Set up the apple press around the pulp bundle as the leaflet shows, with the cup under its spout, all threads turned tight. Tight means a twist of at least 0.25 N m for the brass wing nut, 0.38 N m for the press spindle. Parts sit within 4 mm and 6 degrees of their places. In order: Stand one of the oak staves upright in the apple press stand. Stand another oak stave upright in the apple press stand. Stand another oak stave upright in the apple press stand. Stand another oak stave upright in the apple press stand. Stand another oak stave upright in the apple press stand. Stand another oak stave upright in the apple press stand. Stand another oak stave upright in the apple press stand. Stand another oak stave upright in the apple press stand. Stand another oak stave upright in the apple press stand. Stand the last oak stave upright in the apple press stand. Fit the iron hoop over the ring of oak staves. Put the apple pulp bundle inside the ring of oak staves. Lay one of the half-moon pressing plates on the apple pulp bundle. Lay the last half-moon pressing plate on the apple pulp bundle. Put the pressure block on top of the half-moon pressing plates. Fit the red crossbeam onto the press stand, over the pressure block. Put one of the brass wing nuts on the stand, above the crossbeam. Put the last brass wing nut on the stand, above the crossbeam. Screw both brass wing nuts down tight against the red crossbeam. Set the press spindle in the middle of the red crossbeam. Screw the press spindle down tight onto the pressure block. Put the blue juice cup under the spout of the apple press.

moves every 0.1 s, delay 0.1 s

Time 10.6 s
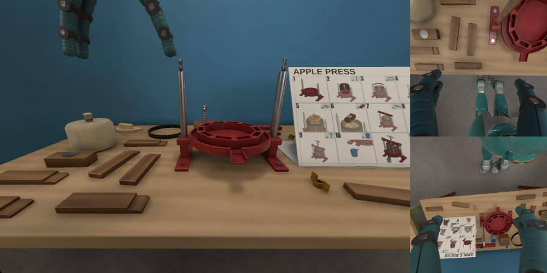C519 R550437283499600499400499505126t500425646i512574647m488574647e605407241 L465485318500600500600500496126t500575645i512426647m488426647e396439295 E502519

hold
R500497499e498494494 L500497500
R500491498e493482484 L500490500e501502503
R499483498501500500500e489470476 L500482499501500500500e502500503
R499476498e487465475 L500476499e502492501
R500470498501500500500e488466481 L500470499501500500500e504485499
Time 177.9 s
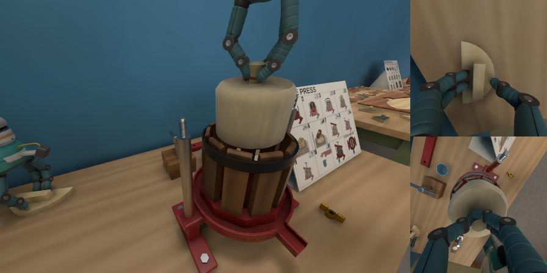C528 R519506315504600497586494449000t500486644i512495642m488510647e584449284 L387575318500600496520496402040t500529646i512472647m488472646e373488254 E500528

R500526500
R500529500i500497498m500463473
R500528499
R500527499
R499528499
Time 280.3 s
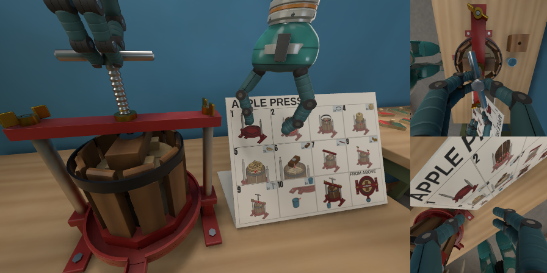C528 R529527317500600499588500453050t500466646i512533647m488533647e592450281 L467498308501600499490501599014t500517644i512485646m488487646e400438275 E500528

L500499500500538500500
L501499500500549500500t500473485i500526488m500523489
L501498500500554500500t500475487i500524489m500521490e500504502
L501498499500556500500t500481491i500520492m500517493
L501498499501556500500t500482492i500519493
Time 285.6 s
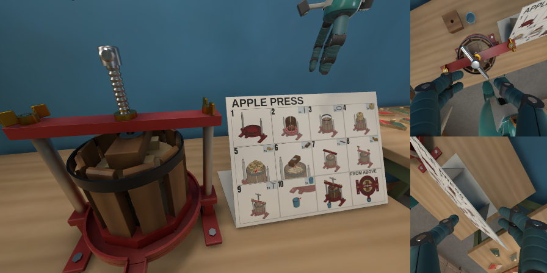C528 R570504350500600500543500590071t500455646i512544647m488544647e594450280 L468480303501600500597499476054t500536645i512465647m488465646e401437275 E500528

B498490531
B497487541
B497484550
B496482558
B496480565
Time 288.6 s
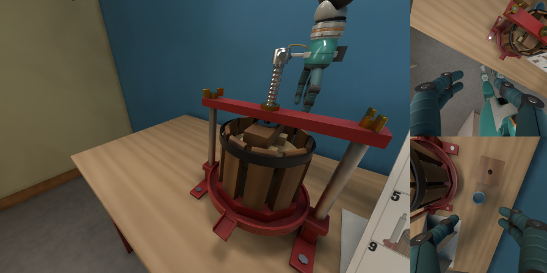C528 R567531352500600499541501591071t500455646i512544647m488544647e593463283 L468480303501600500597499476054t500536645i512465647m488465646e401437275 E500528

R493559503501498500500
R495546503
R497530502
R499514501
hold
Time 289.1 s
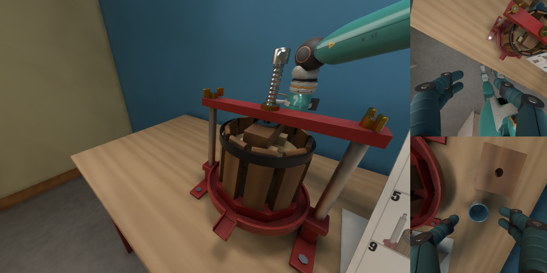C528 R563558353500600499539500592071t500455646i512544647m488544647e586478285 L468480303501600500597499476054t500536645i512465647m488465646e401437275 E500528

hold
R505500497500491500500
R509499495500483500500
R509499495500484501500
R507500496500487501500
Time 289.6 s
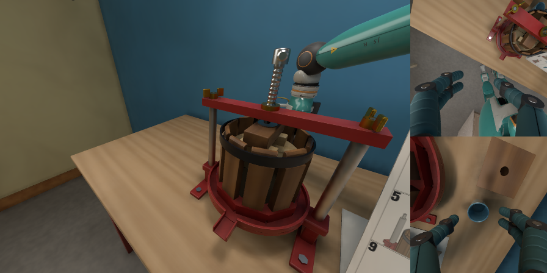C528 R565559352500600500527500596071t500455646i512544647m488544647e588479284 L468480303501600500597499476054t500536645i512465647m488465646e401437275 E500528

R504500497500492500500
hold
hold
hold
R500509500
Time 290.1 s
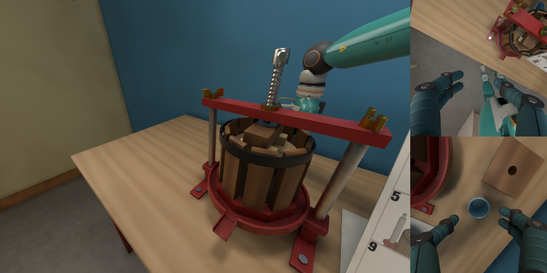C528 R567559351500600500515500599071t500455646i512544647m488544647e591478283 L468480303501600500597499476054t500536645i512465647m488465646e401437275 E500528

R501518501
R502525500
R502527500500501500500
R501526500
R500522500
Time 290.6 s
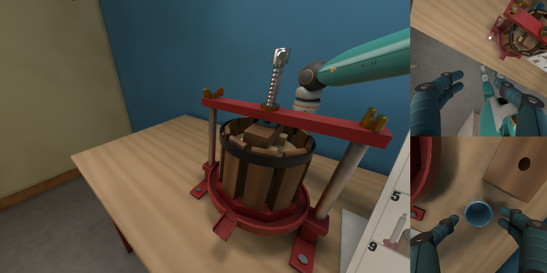C528 R568570351500600499516501599071t500455646i512544647m488544647e587484283 L468480303501600500597499476054t500536645i512465647m488465646e401437275 E500528

R500515501
R500510500
R500505500
R500502500
hold
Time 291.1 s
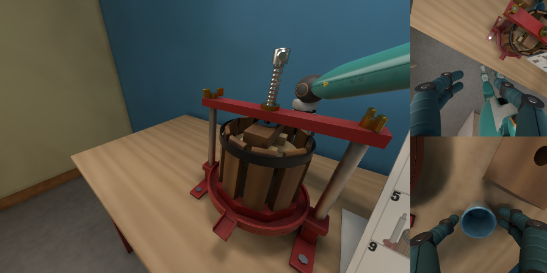C528 R568577351500600500516500599071t500455646i512544647m488544647e583490283 L468480303501600500597499476054t500536645i512465647m488465646e401437275 E500528

hold
Rt500508500i500492500m500492500
Rt500512500i500488500m500488500
Rt500512500i500488500m500488500
Rt500512500i500488500m500488500
Rt500504499i500497500m500497500
Rt500515496i500489498m500490498
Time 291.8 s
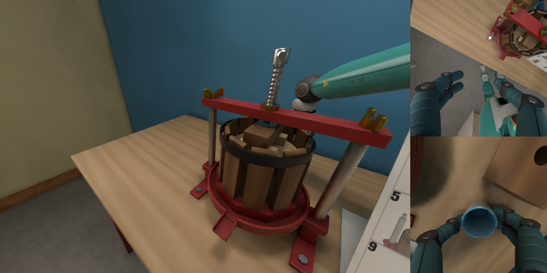C528 R568577351500600500516500599045t500468646i512531647m488531647e583490283 L468480303501600500597499476054t500536645i512465647m488465646e401437275 E500528

Rt500527490i500479494m500481494
Rt500533487i500473492m500475492
R500495500t500531487i500473491
R500488500t500532487i500472491m500474492
R499476496500499500500
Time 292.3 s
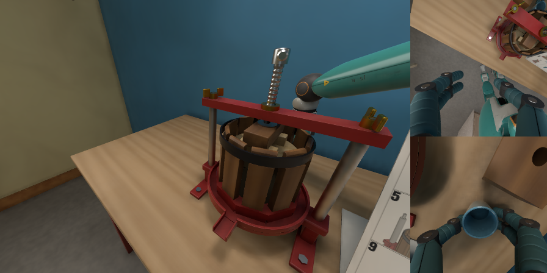C528 R568575351500600500516500599042t500471645i512531647m488530646e584489283 L468480303501600500597499476054t500536645i512465647m488465646e401437275 E500528

R498463488500497500500
R498452482500496500500
R497446477500495500500e532460488
R495445474499494500500e528460487
R495444473499493500500
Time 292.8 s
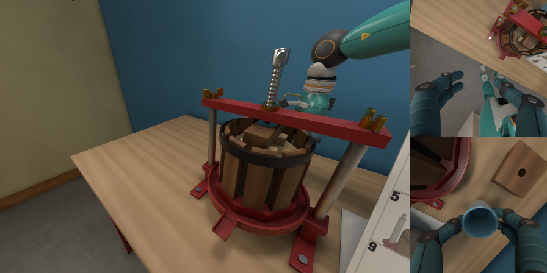C528 R566552342500600501509499600042t500471645i512531647m488529646e598474279 L468480303501600500597499476054t500536645i512465647m488465646e401437275 E500528

R495445473499493501500
R495443475499494501500
R494446474499494500500
R492451474499493500500
R491457473499493500500
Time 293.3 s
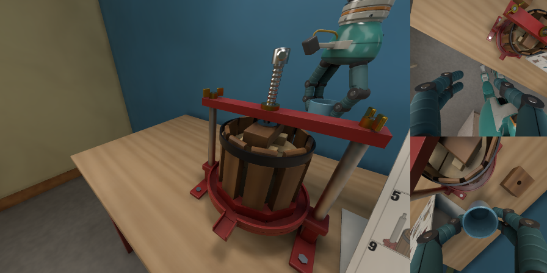C528 R563522328500600500496500600042t500471645i512531647m488529646e610456271 L468480303501600500597499476054t500536645i512465647m488465646e401437275 E500528

R489461473499494500500e506478488
R486466472499494500500
R483470471499494500500
R479476468499494500500
R473481463499493500500
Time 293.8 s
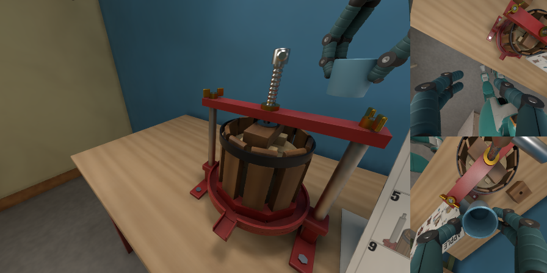C528 R556503312500600500484500599042t500471645i512531647m488529646e613445264 L468480303501600500597499476054t500536645i512465647m488465646e401437275 E500528

R468489461500493500500
R464498460500494500500
R461508460499494500500e485495512
R460518462499494501500e479498517
R460527467499494501500
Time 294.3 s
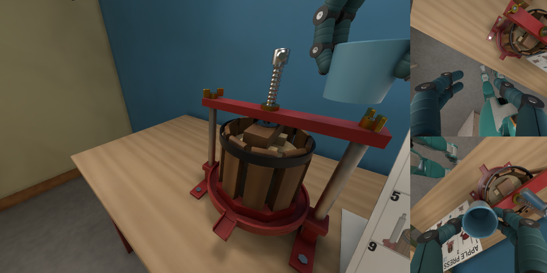C528 R537501290500600500472500596042t500471645i512531647m488529646e609441267 L468480303501600500597499476054t500536645i512465647m488465646e401437275 E500528

R461535472499493500500
R464539478500493500500
R470541485500494501500
R474541490500494501500t500531488e473523519
R477541493500493501500e473523516
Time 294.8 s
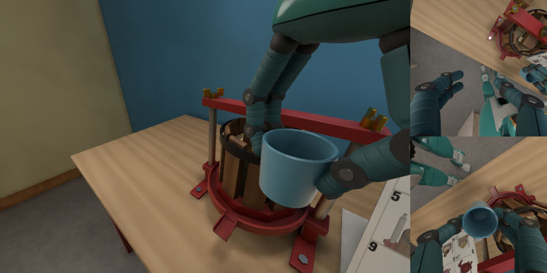C528 R518522278500600499461501592042t500471645i512531647m488529646e593448280 L468480303501600500597499476054t500536645i512465647m488465646e401437275 E500528

R479542496500493501500
R480546499500494500500
R481550502500494500500
R481552504500494501500
R482555505500494501500
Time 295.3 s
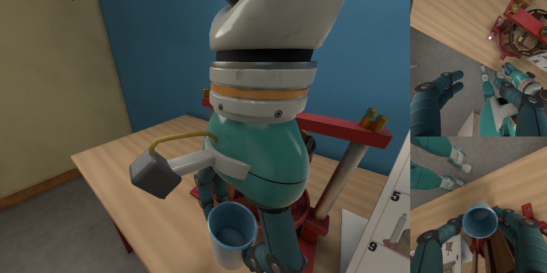C528 R506548277500600499450501586042t500471645i512531647m488529646e578465288 L468480303501600500597499476054t500536645i512465647m488465646e401437275 E500528

R482557506500493500500
R485549506501494500500
R489534504501496501500
R494519503
R498508501
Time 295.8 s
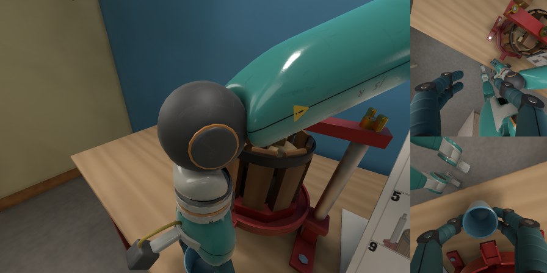C528 R498572279500600499441501581042t500471645i512531647m488529646e567483289 L468480303501600500597499476054t500536645i512465647m488465646e401437275 E500528

hold
hold
hold
R502503502
R504506504
R507507508
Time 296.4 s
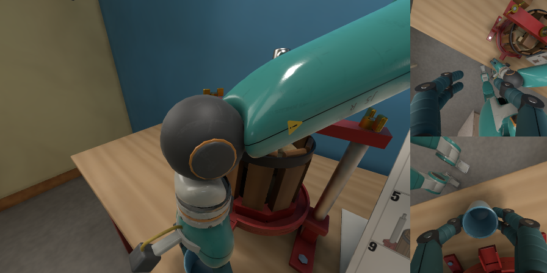C528 R498574280500600499441500581042t500471645i512531647m488529646e567485288 L468480303501600500597499476054t500536645i512465647m488465646e401437275 E500528

R510506512
R513503515
R513501516
R508501511
R503502504
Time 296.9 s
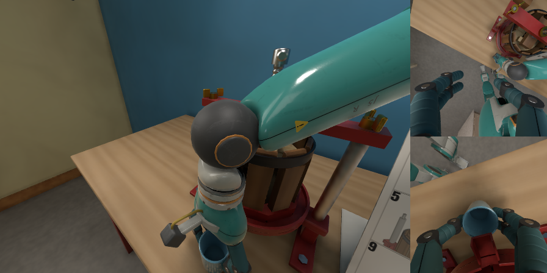C528 R504577287500600499441500581042t500471645i512531647m488529646e571485288 L468480303501600500597499476054t500536645i512465647m488465646e401437275 E500528

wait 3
Rt500523492i500478494m500481495
Rt500508498i500492499m500493499
Rt500499500i500501500m500501500
Rt500498500i500502500m500502500
Rt500498500i500504500m500503500
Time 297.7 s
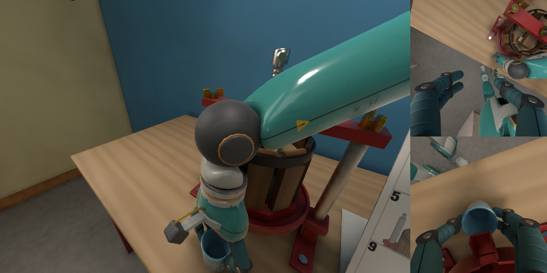C528 R504577287499600500441500581044t500469645i512531647m488530646e572485288 L468480303501600500597499476054t500536645i512465647m488465646e401437275 E500528

Rt500497500i500504500m500504500
Rt500490500i500509500m500509500
R500500500i500507500
Rm500506500
hold
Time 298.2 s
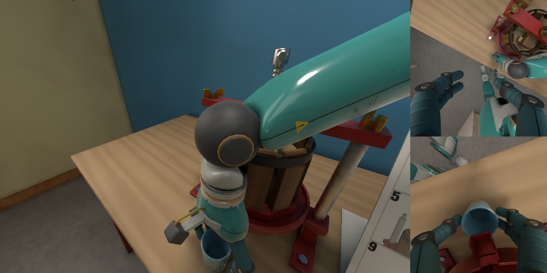C528 R505577287499600499441500581061t500460645i512540647m488538646e572485287 L468480303501600500597499476054t500536645i512465647m488465646e401437275 E500528

R500499500
R500493500
R500487500
R498481499
R497475497
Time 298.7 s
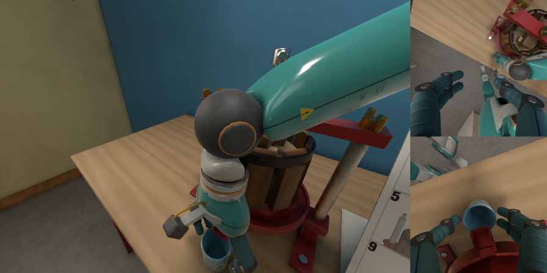C528 R504573287499600499441500581066t500458645i512541647m488540646e573483288 L468480303501600500597499476054t500536645i512465647m488465646e401437275 E500528

R495461494e499472504
R494448492
R498445494
R502448497
R505448499
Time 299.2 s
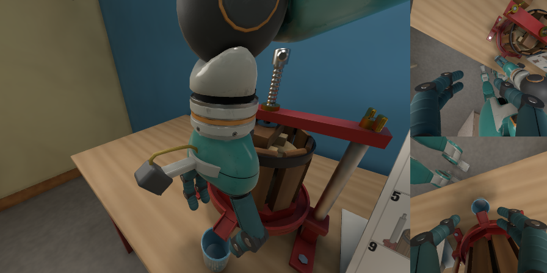C528 R503549285499600500441500581066t500458645i512541647m488541646e574468289 L468480303501600500597499476054t500536645i512465647m488465646e401437275 E500528

R505447500
R504448502
R503450504
R501458506
R499467509500500499500
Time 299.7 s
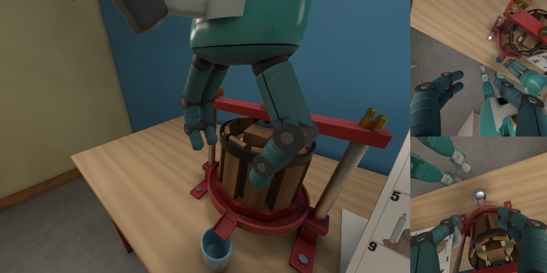C528 R505520286499600500441500581066t500458645i512541647m488541646e579451286 L468480303501600500597499476054t500536645i512465647m488465646e401437275 E500528

R499482506
R500494502
hold
hold
hold
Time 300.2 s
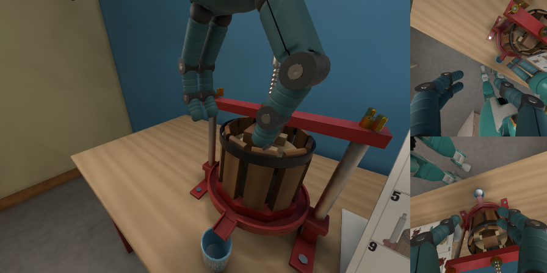C528 R505514288500600500441500581066t500458645i512541647m488541646e579446285 L468480303501600500597499476054t500536645i512465647m488465646e401437275 E500528

hold
hold
hold
hold
hold
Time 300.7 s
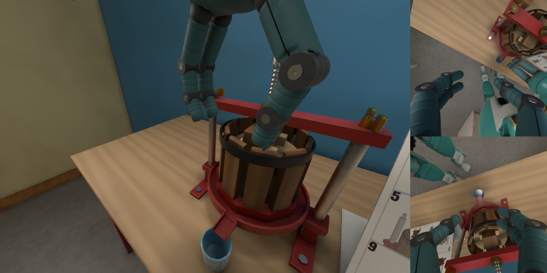C528 R505514288500600500441500581066t500458645i512541647m488541646e579447285 L468480303501600500597499476054t500536645i512465647m488465646e401437275 E500528

done
